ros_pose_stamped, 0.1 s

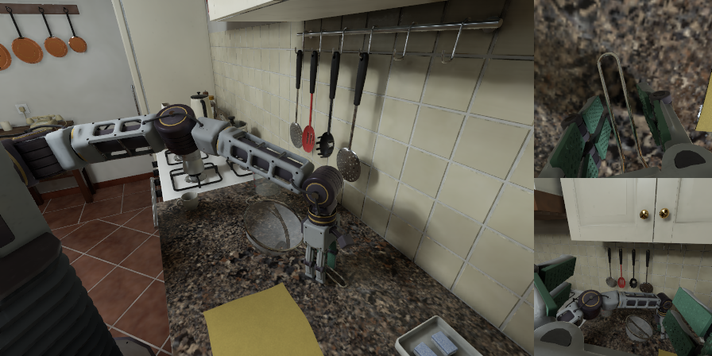R 372 80 594, 39 92 -7, 86 -39 -31, 112. L 759 376 25, 7 -4 -100, -31 -95 2, 46. Camera 801 -90 535, -32 81 -48, 94 35 -3
right_pose: {position: {x: 0.3716, y: 0.0804, z: 0.5936}, orientation: {x: -0.668, y: -0.301, z: -0.501, w: 0.461}}
right_gripper: {position: 0.1119}
left_pose: {position: {x: 0.7589, y: 0.3762, z: 0.0245}, orientation: {x: 0.986, y: -0.159, z: 0.037, w: 0.016}}
left_gripper: {position: 0.0464}

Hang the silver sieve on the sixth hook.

right_pose: {position: {x: 0.3720, y: 0.0797, z: 0.5936}, orientation: {x: -0.667, y: -0.301, z: -0.502, w: 0.461}}
left_pose: {position: {x: 0.7594, y: 0.3756, z: 0.0229}, orientation: {x: 0.987, y: -0.160, z: 0.022, w: 0.014}}
